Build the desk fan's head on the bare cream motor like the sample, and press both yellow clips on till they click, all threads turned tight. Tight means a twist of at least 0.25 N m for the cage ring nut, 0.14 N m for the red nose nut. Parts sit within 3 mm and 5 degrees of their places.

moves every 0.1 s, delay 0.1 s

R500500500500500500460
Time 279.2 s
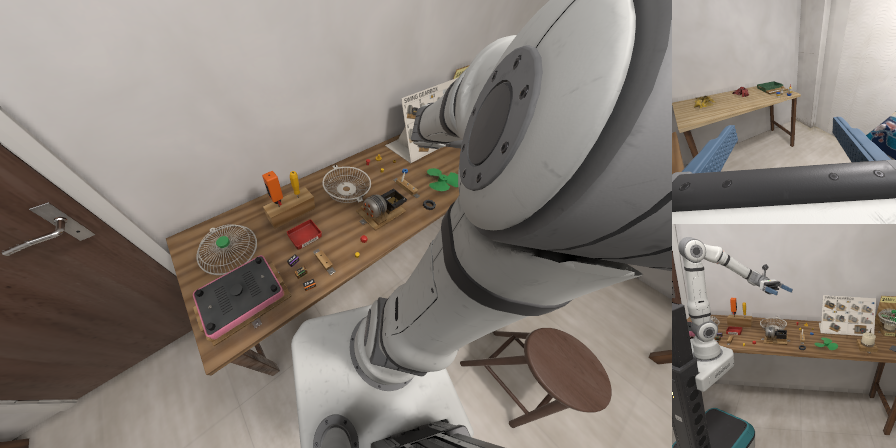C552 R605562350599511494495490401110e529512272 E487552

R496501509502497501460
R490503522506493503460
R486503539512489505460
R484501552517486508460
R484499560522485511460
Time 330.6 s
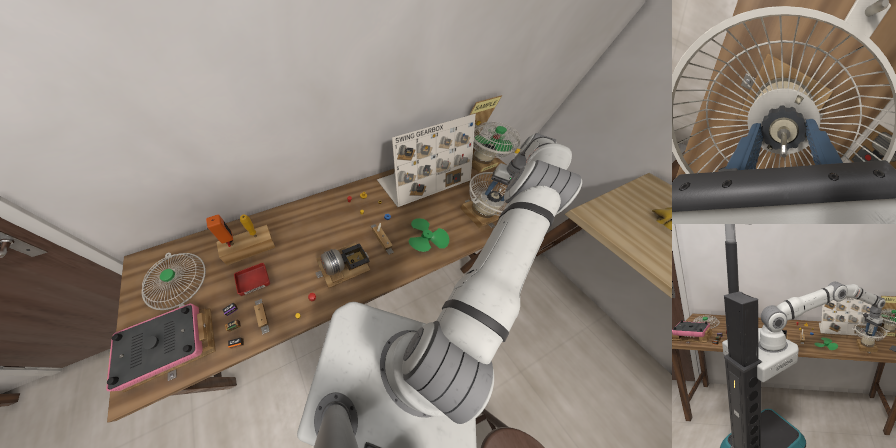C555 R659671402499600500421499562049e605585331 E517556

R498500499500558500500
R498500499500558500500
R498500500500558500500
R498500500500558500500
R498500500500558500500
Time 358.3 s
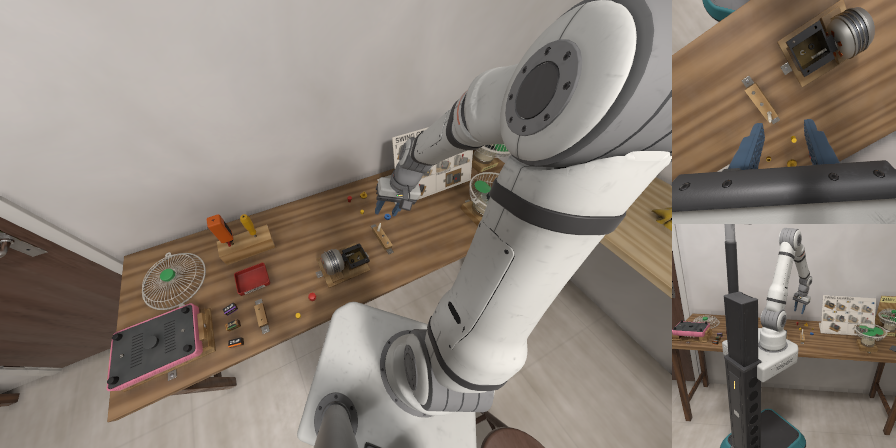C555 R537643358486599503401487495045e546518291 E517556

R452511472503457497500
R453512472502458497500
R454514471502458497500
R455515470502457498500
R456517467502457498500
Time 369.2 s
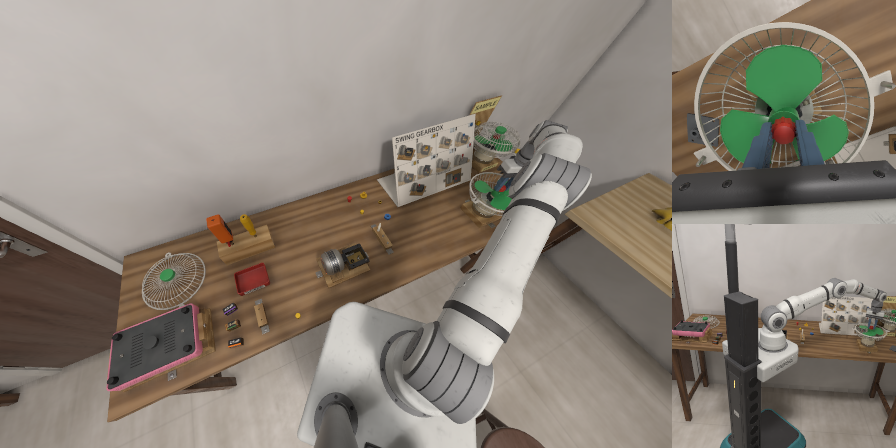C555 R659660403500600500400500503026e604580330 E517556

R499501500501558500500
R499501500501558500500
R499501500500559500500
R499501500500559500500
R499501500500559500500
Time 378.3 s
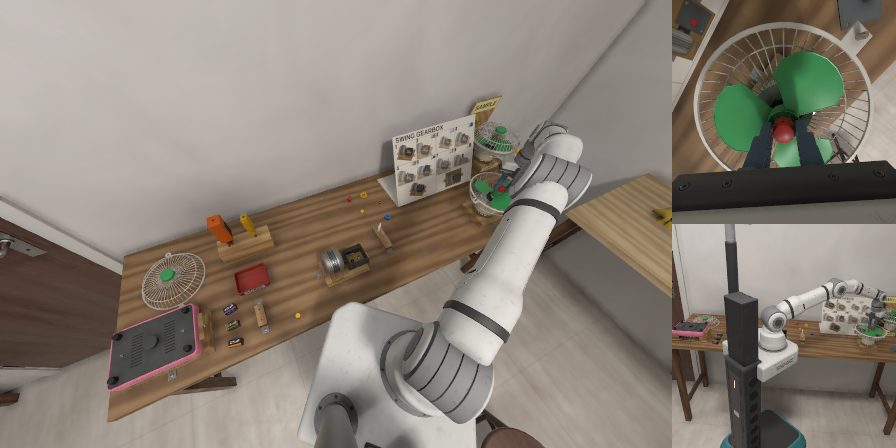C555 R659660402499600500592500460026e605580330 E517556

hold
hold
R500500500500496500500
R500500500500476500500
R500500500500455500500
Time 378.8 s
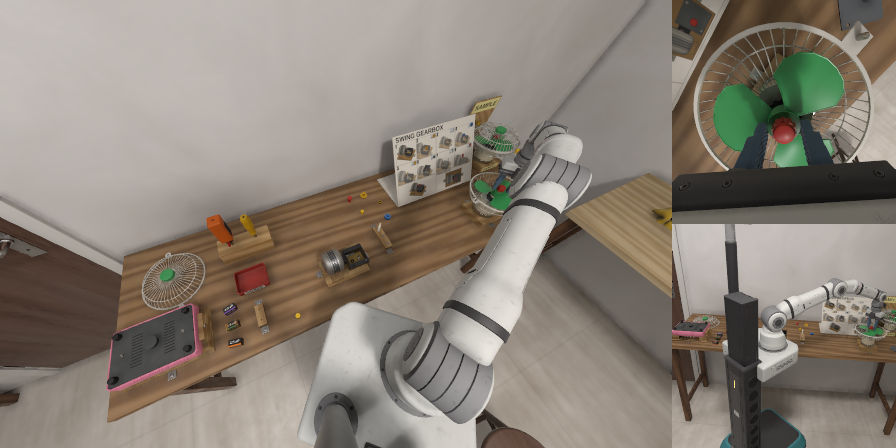C555 R659661402499600500592500462038e605580330 E517556

R500499500500443500500
R500499499500440500500
R500499499500440500500
R500500500500440500500
R500500500500440500500
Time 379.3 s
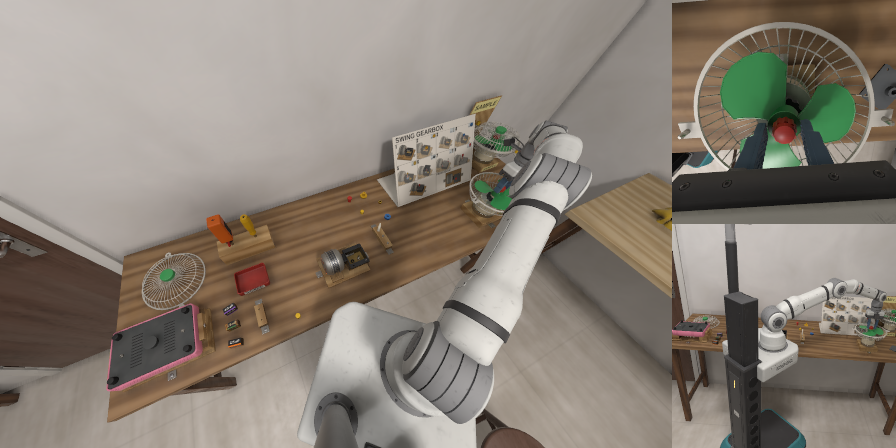C555 R659660402500600500586500552038e605579330 E517556

R500500500500440500500
R500499500500440500500
R499500499500441500500
R499500499500441500500
R500500500500440500500
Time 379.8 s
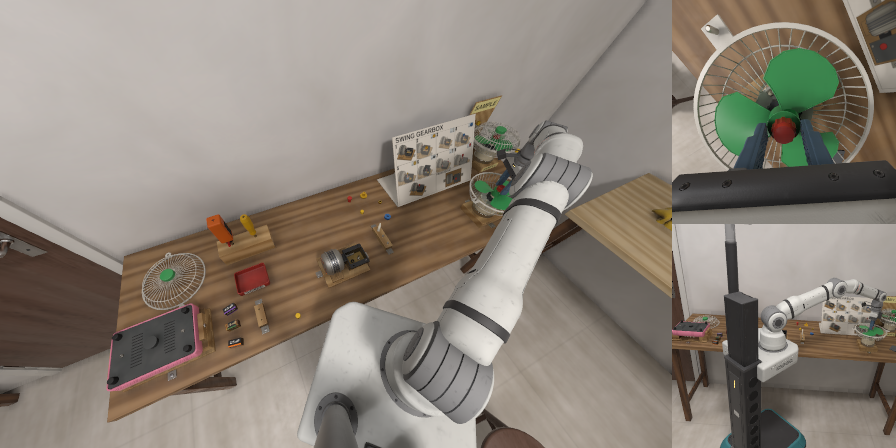C555 R659661402500600500496500600038e604579330 E517556

R500499500500440500500
R500500500499440500500
R500500500499440500500
R500500500500440500500
R500500500500440500500
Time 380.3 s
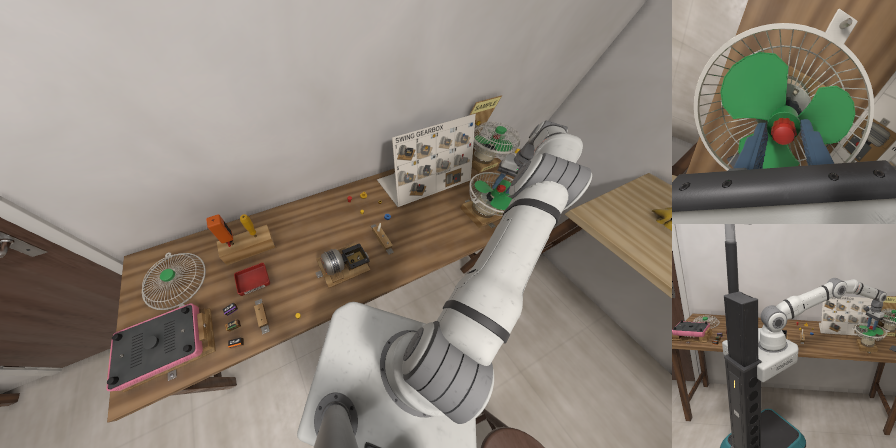C555 R659661402500600500411500545038e605580330 E517556

R500499499500440500500
R500500500500441500500
R500500500500441500500
R500499500500440500500
R500499499500440500500
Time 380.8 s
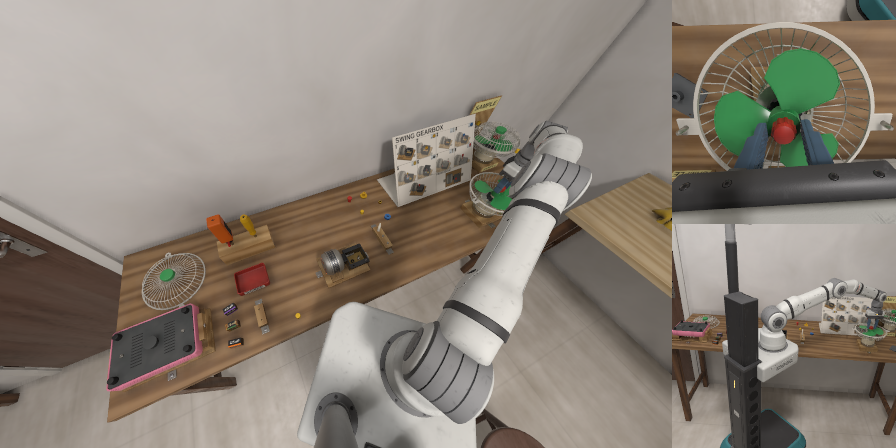C555 R659661402499600500417499445038e605580330 E517556

R500500500500440500500
R500500500500440500500
R500500500500440500500
R500499500500443500500
R500499500501457500500
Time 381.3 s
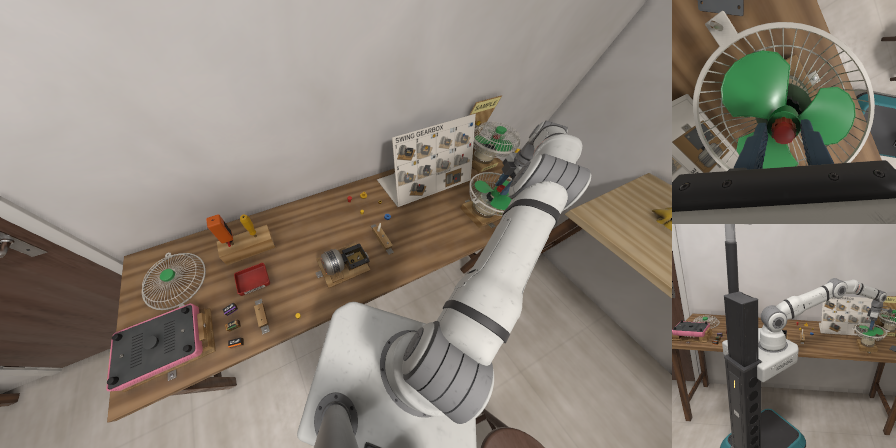C555 R659661402499600500508500400038e605580330 E517556

R500500500501473500462
R500500499500488500500
R500500499500496500500
hold
hold
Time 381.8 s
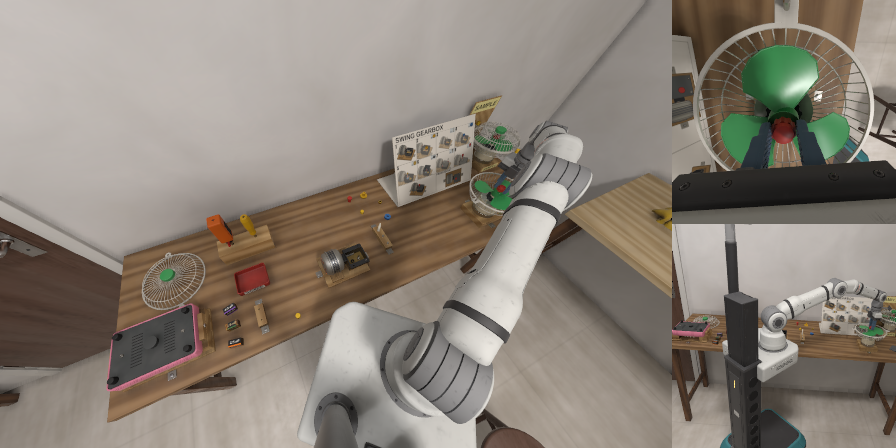C555 R659661402499600500551500414026e605579330 E517556

hold
R500499500500504500500
R500499500500523500500
R500499500500543500500
R500500500500554500500
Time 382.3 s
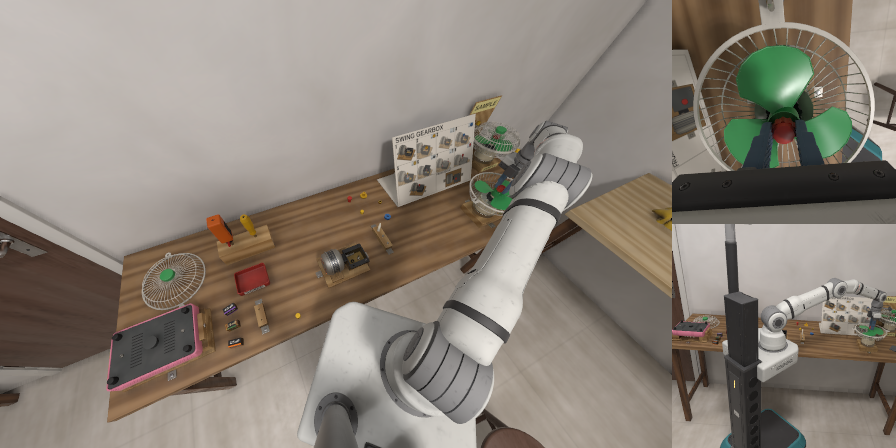C555 R659661402499600500532500405026e605580330 E517556

R500500500500556500500
R500500499500557500500
R500500499500557500500
R500500499500557500500
R500500499500557500500
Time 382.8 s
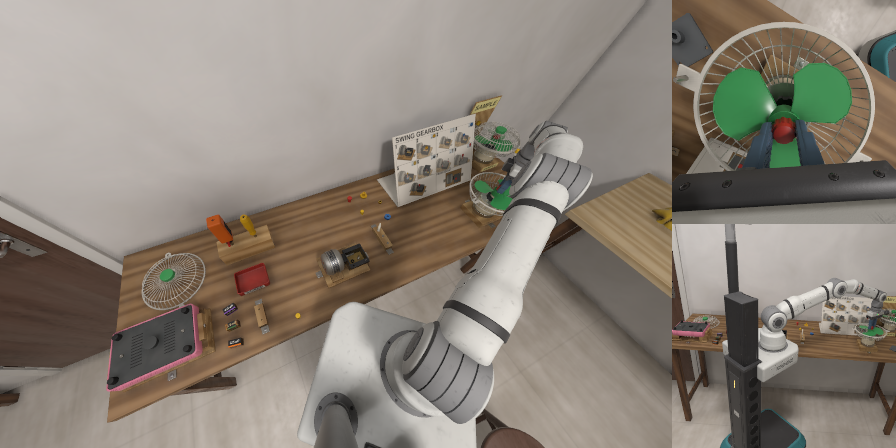C555 R659661402500600500438500422026e605579330 E517556

R500500499500557500500
R500500499500557500500
R500500499500557500500
R500500499500557500500
R499500499500557500500
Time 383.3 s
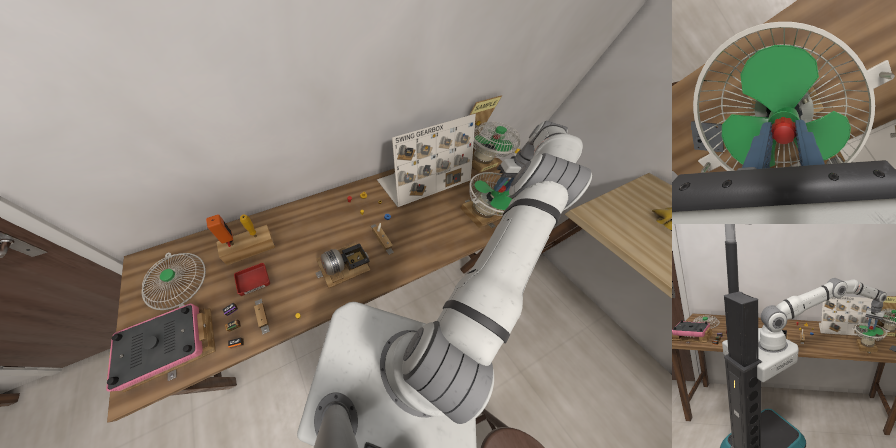C555 R659661402500600500401500512026e605580330 E517556

R499500499500556500500
R499500499500556500500
R499500499500557500500
R499500499500557500500
R499500499500557500500
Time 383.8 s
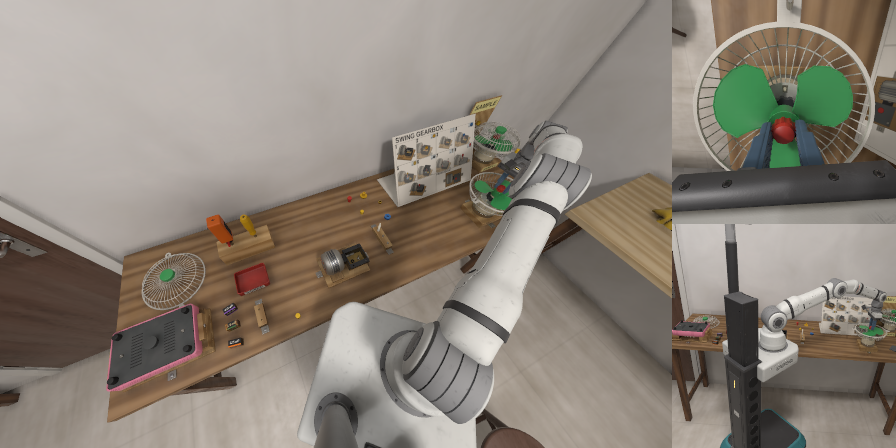C555 R659661402500600500457500590026e604580330 E517556

R499500499500557500500
R499500499500557500500
R499500499500557500500
R499500500500557500500
R499500500500557500500
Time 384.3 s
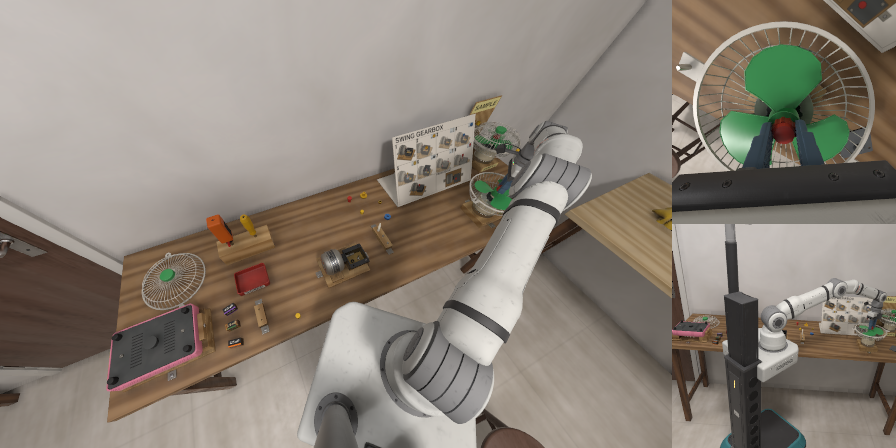C555 R659661402499600500553500585026e605580330 E517556

R499500500500557500500
R499500500500556500500
R499500500500556500500
R499500500500557500500
R499500500500554500500
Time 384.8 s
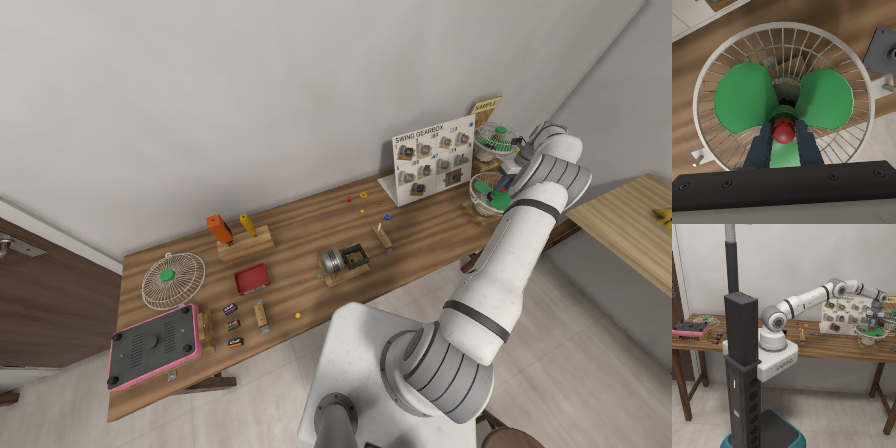C555 R659661402499600500600501500026e605580330 E517556

R500500500500535500500
hold
hold
hold
R500500500500500500512
hold
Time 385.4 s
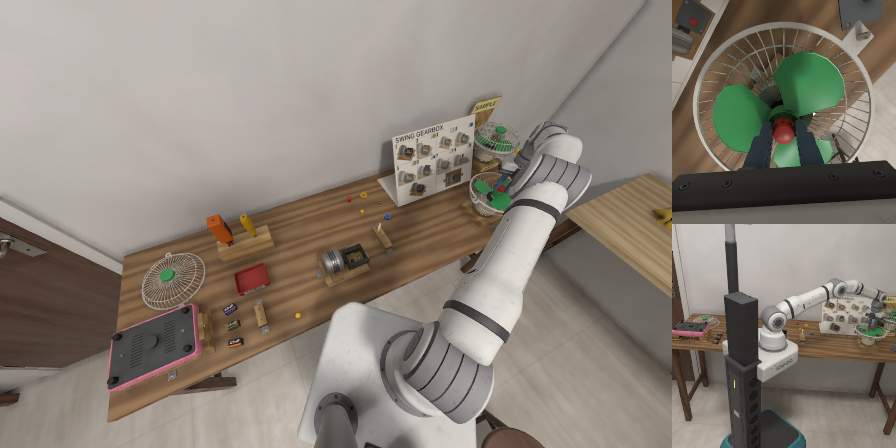C555 R659661402499600500592501460026e605580330 E517556

hold
hold
R500499500500488500500
R500499500500467500500
R500500500500451500500
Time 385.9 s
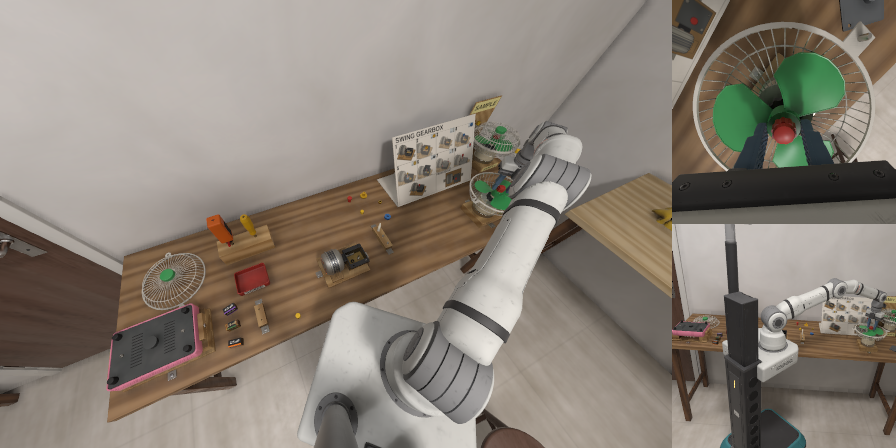C555 R659661402499600500594501465038e605580330 E517556

R500500499500445500500
R500500499500444500500
R500499500500444500500
R500499500500444500500
R499500500500444500500
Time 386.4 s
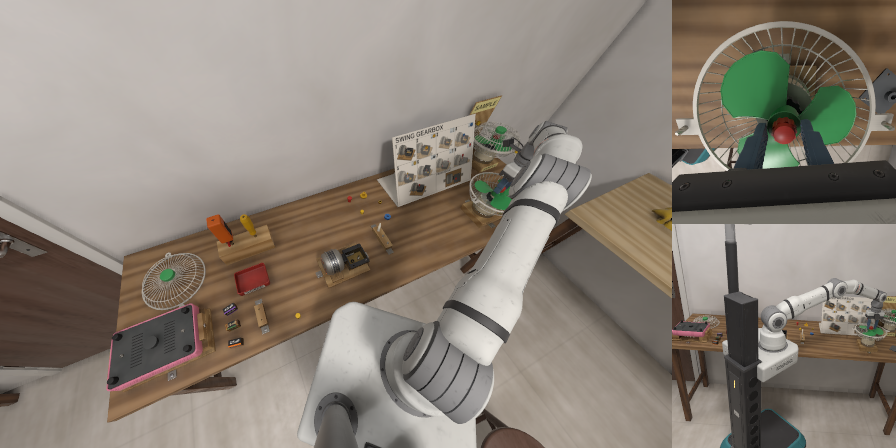C555 R659661402500600500584501555038e605580330 E517556

R500500500500444500500
R500500500500444500500
R500500499500444500500
R500500499500444500500
R500499499500452500500
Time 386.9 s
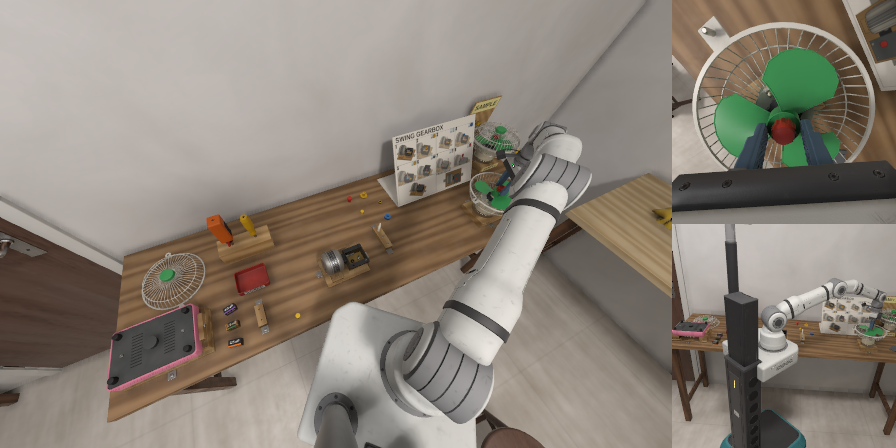C555 R659661402500600500499500600038e604579330 E517556

R500500500500467500500
R500500500500482500500
hold
R499499500500498500500
hold
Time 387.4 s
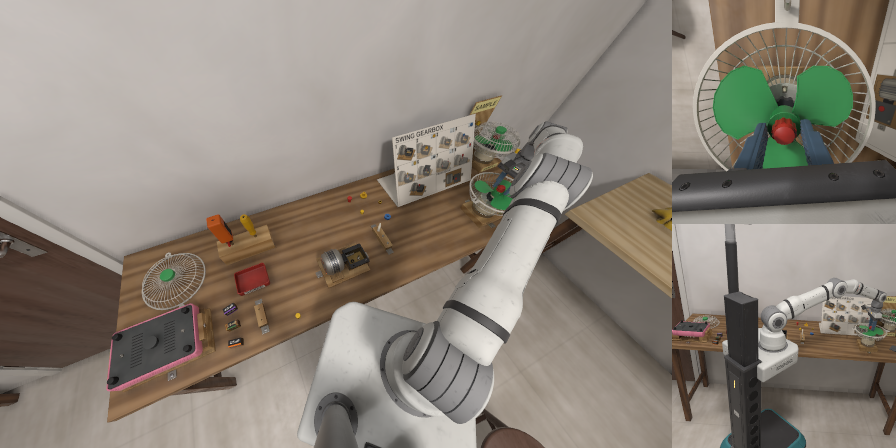C555 R659661402500600500449500586038e605579330 E517556

R500500500500500500462
hold
hold
hold
hold
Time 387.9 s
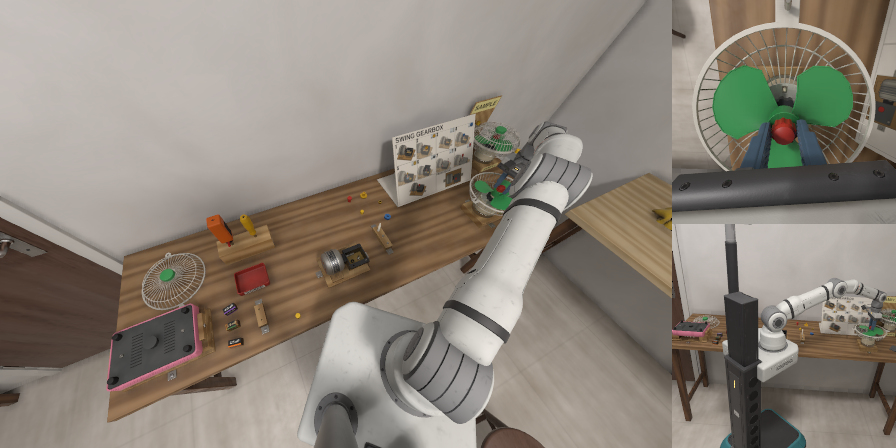C555 R659661402500600500449500586027e604579330 E517556

hold
R500499499500511500500
R500499499500531500500
R500499499500546500500
R500499499500552500500
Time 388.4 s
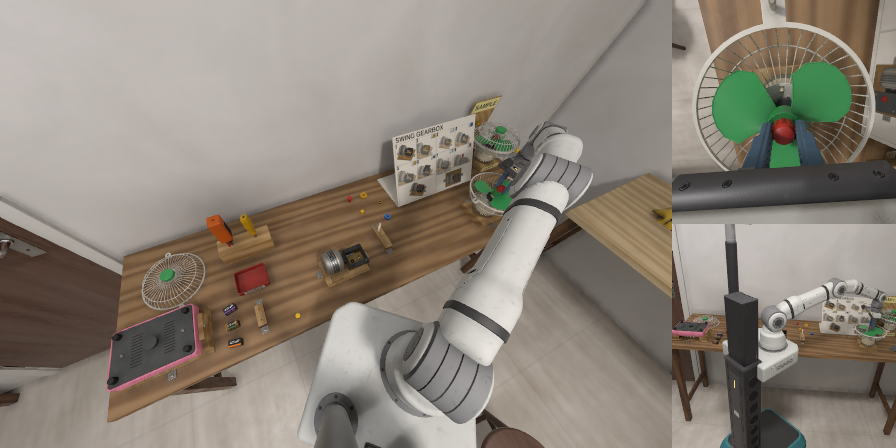C555 R659661402500600500466500594026e604579330 E517556

R500499499500553500500
R500499499500553500500
R500499499500552500500
R500499499500552500500
R500499499500552500500
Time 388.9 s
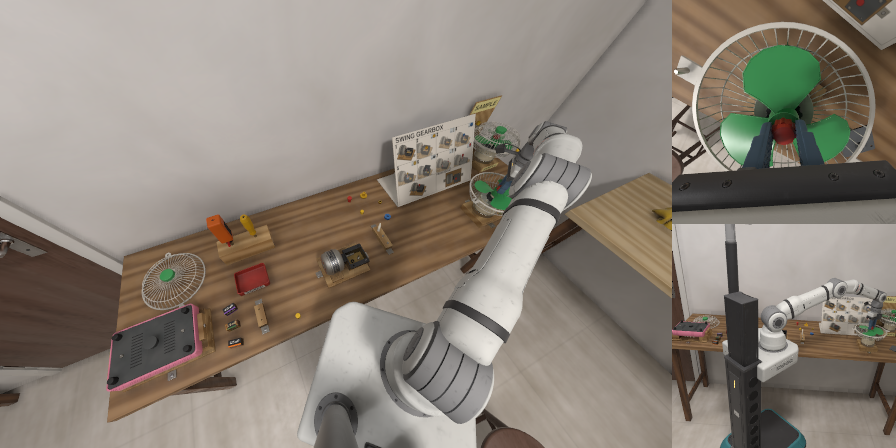C555 R659661402500600500555500584026e605580330 E517556

R500499499501553500500
R500499499501542500500
R499499499500522500500
R499499500500508500500
hold
